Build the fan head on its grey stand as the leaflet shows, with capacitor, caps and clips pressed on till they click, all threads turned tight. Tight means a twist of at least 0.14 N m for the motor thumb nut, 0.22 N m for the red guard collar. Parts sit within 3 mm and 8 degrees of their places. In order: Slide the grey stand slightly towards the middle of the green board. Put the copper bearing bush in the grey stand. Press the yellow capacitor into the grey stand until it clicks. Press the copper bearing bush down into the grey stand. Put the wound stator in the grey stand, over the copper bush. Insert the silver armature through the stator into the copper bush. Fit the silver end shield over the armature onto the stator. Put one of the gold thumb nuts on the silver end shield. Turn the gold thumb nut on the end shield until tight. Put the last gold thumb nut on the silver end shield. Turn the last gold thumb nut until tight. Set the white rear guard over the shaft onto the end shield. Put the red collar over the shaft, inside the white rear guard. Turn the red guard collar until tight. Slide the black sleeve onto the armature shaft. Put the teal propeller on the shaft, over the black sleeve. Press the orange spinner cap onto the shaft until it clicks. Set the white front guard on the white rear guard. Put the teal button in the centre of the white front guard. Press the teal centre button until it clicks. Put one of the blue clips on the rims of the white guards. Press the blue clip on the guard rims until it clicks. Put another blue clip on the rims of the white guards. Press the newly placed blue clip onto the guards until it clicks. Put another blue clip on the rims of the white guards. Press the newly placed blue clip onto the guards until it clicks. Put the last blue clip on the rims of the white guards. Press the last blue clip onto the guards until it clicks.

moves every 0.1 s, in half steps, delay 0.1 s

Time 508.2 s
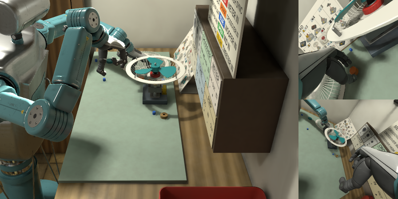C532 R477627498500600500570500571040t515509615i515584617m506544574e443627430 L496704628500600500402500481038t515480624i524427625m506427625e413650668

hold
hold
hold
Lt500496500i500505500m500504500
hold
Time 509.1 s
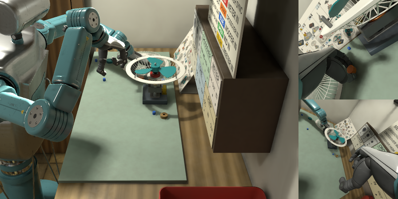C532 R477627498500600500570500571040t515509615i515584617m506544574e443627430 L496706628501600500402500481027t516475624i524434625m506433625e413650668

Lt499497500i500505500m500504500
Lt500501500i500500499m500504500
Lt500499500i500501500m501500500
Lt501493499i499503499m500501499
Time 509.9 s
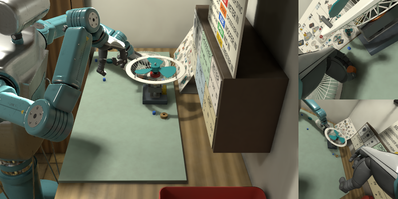C532 R477627498500600500570500571040t515509615i515584617m506544574e443627430 L496706628501600500402500481021t515473624i524437625m506436625e413650668

Li499508498
hold
hold
hold
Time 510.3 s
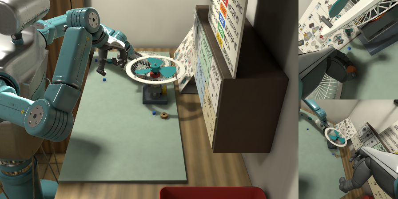C532 R477627498500600500570500571040t515509615i515584617m506544574e443627430 L496706628501600500402500481021t515473624i524438625m507436625e413650668

L499492503
L495480507
L488464524
L480452544
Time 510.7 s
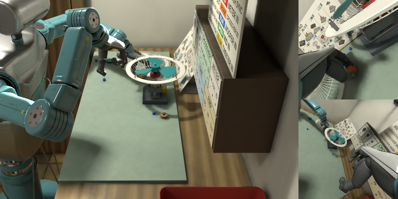C532 R477627498500600500570500571040t515509615i515584617m506544574e443627430 L495702630501600500402501481021t515473624i524438625m507436625e411648669

L474440560
L469432567
L468428570
L470424565
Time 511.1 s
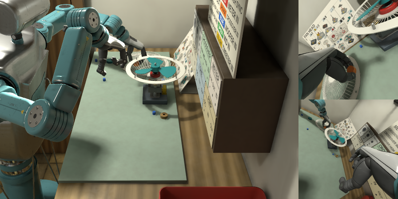C532 R477627498500600500570500571040t515509615i515584617m506544574e443627430 L489688644501600500402501481021t515473624i524438625m507436625e399643673

L481414541
L494410510501502502500
L516428465501508502500
L535454428501514502500
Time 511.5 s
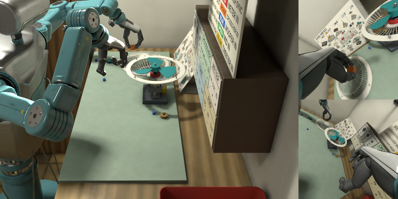C532 R477627498500600500570500571040t515509615i515584617m506544574e443627430 L487670646500600500401500484021t515473624i524438625m507436625e399640673

L544472410500516500500e581494479
L544478406500516500500
L543478404500516500500
L543482404500516500500
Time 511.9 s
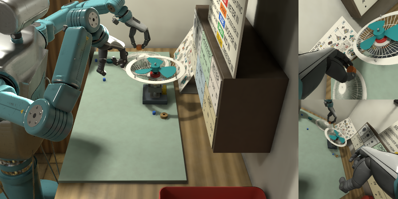C532 R477627498500600500570500571040t515509615i515584617m506544574e442627430 L496665626500600500400500496021t515473624i524438625m507436625e417640667

L546480405500516500500
L544480406500516500500e578488451
L543480404502516499500e574484447
L542480407501516497500e568484443
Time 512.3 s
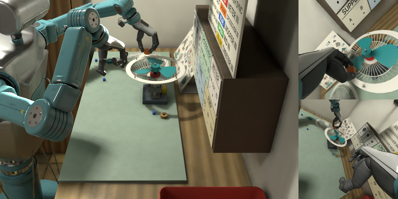C532 R477627498500600500570500571040t515509615i515584617m506544574e443627430 L506661606499600501400499508021t515473624i524438625m507436625e434638657

L538482416499514498500
L530488431499512498500
L520502456500508500500
L510512479
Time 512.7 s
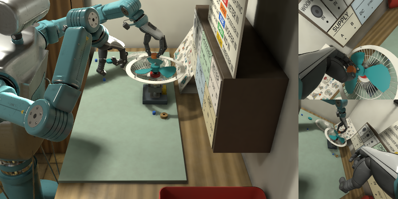C532 R477627498500600500570500571040t515509615i515584617m506544574e443627430 L512658591500600501401500516021t515473624i524438625m507436625e443636647

L504510494
L500504500
Lt502487497m499505499
hold
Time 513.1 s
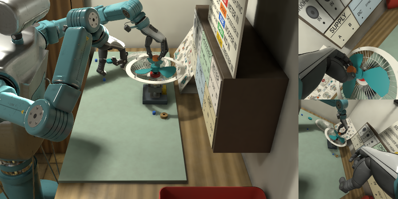C532 R477627498500600500570500571040t515509615i515584617m506544574e443627430 L513660590500600501401500517021t515473624i524438625m506436625e444636646

hold
L499504498
L498510496
L498514496
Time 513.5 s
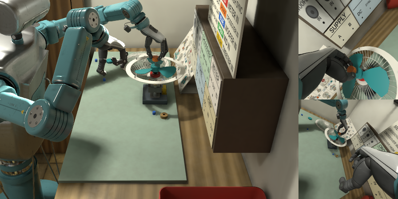C532 R477627498500600500570500571040t515509615i515584617m506544574e443627430 L513661590500600501401500516021t515473624i524438625m506436625e444637646

L499514498
L500514500
L500514500
L500514500
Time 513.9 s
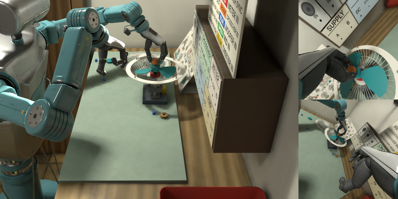C532 R477627498500600500570500571040t515509615i515584617m506544574e443627430 L512664590500600501401500516021t515473624i524438625m506436625e444638647

L500514500
L500510500
hold
hold
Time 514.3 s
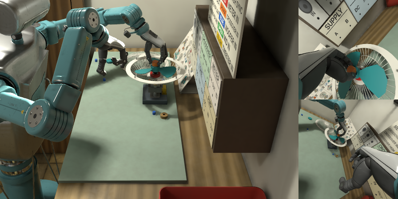C532 R477627498500600500570500571040t515509615i515584617m506544574e443627430 L512665590500600501401500516020t515473624i524438625m506436625e443639647

L500508500t502476492i498513496m500511495
L500514500t504462482i496520492m500518491
L500518500t506455476i496524489m499521489
L500522500t506455475i496524489m499522489
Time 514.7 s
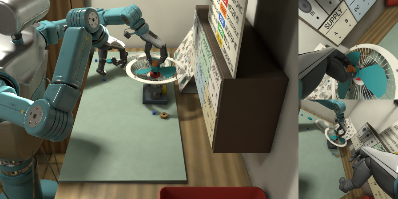C532 R477627498500600500570500571040t515509615i515584617m506544574e443627430 L513666590501600501401501516017t516470624i521438625m504438624e443640647

L498526501t505456476i499526489
L499530503t502458477i503528488m505518492
Lt501458477i502527489m505517492
hold
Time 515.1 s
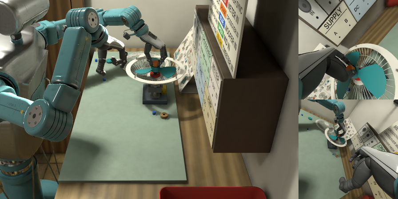C532 R477627498500600500570499571040t515509615i515584617m506544574e443627430 L512667590502600500401502516013t522467623i524438626m500442623e443641648

hold
Lt499461478i492521490
hold
Li491518491
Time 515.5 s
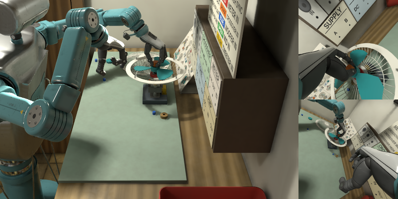C532 R477627498500600500570499571040t515509615i515584617m506544574e443627430 L512667590502600500401502516007t523465622i530445624m500440623e443641648

hold
hold
hold
L503516501
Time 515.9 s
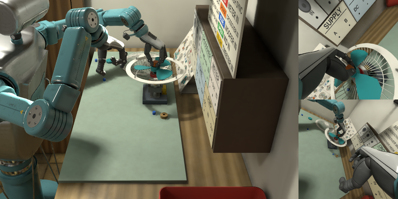C532 R477627498500600500570499571040t515509615i515584617m506544574e443627430 L512667590502600500401502517008t523464622i528443624m499440624e443641648

L503508501500500504500
L503500501
L503494501t498471486i493516493m506515493
L503492501t499489496i497505498m502505498
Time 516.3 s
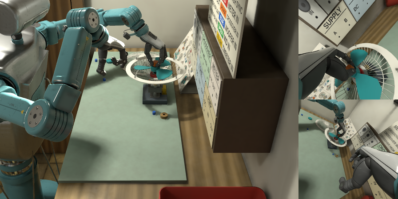C532 R477627498500600500570500571040t515509615i515584617m506544574e443627430 L512667590500600501401500517009t523465622i528442625m500439624e443640648

L502494499t500501500i500501500m499500500
Li500500499m498500499
Lt500501499i500499499m499499499
Lt500501499i500498499m499498499
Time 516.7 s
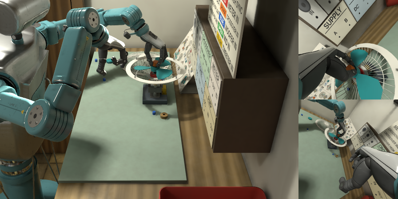C532 R477627498500600500570500571040t515509615i515584617m506544574e443627430 L512666590500600500401500517014t523468623i529440624m499437624e443640647

Lt497505500i500492500m500494500
Lt494511501i497486500m504487501
Lt492511502i497490501m506489502
Lt495506501i497495501m504496501
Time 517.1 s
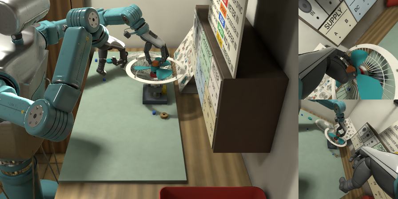C532 R477627498500600500570500571040t515509615i515584617m506544574e443627430 L512666590500600500401500517036t518478624i526428625m502426625e443640647

L500500500i498500501m504502501
L500494500t499499500m503503500
L500486500
L500476500i499500500
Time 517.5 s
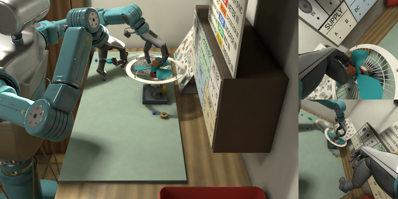C532 R477627498500600500570500571040t515509615i515584617m506544574e443627430 L512665590500600500401500517036t515479624i524428626m506428625e444639647

L500468500
L500472500
L500482500
L500490500
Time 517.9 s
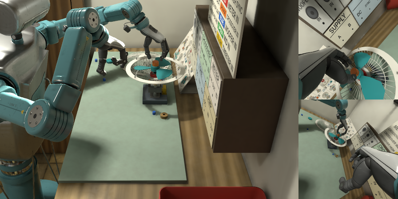C532 R477627498500600500570500571040t515509615i515584617m506544574e443627430 L512659590500600500401500517036t515479624i524428626m506428625e444637646

hold
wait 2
Lt500501500i500498500
Lt500508502i499490502m499509495
Lt500520502i496478501m499525477
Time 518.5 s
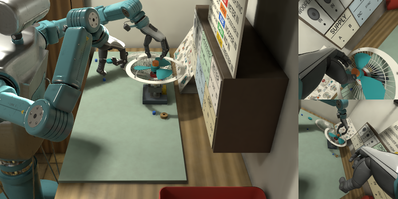C532 R477627498500600500570500571040t515509615i515584617m506544574e443627430 L512658590500600500401500517039t515481625i523424626m506431624e444637646

Lt500528500i495473499m499525462
Lt500524497i494479496m503514463
Li495489497m501505477
Lm500503490
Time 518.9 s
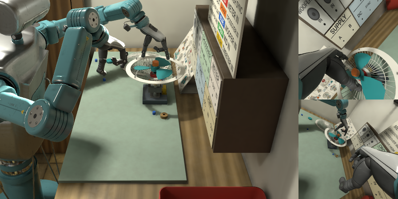C532 R477627498500600500570500571040t515509615i515584617m506544574e443627430 L512659590500600500401500517069t515510624i517396624m506456581e444637646

Lm500501494
Lm500500496
L499502507t500490501i500505501m500499497
L497504517t500485501i500510502
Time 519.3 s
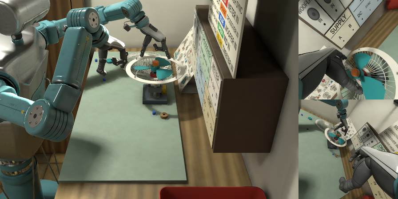C532 R477627498500600500570500571040t515509615i515584617m506544574e443627430 L512659590500600500401500517068t515509624i515396624m506457575e444637646

L494508537t500485498i500512501
L491512558499500498500t500488492i500513495
L487516581t501487483i500511490
L485520598499500498500i500511484e439510556
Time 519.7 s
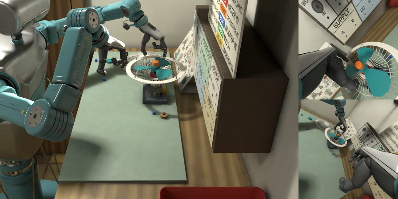C532 R477627498500600501570500571040t515509615i515584617m506544574e443627430 L511661602501600500401501517038t516489616i516415620m506456574e437639654

L484522605501500497500t500491490i501511487e432508555
L483522607501500497500t500490497i501510493
L482522606499500498500t501489499i501510498
L482524606499500498500t501490500i501511500
